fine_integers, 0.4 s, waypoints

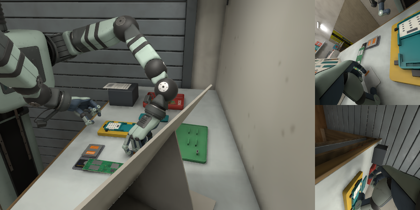R 334 85 44, 74 21 -64, -28 96 -1, 28, tips 13 11 90, 13 67 92, 5 37 62, -8 34 55. L 519 44 -1, 1 -1 -100, 39 92 -1, 28, tips 13 -12 91, 13 -68 91, 5 -38 54, -8 -35 48. Base. Camera 773 -390 376, -37 83 -41, 91 41 1
33365,8518,4355,-3248,22467,1390,2817,1301,1118,9041,1321,6736,9188,497,3654,6225,-824,3360,5531,51887,4385,-72,6289,30700,-117,2847,1322,-1190,9097,1301,-6826,9147,528,-3767,5429,-850,-3525,4794,0,0,0

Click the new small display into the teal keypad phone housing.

33359,8495,4353,-3252,22468,1383,2833,1328,1072,9023,1317,6751,9191,499,3638,6183,-826,3360,5541,51822,4442,379,6260,30705,-115,3268,1329,-762,9292,1315,-7285,9456,528,-3667,5729,-850,-3425,5094,-20,-15,-1
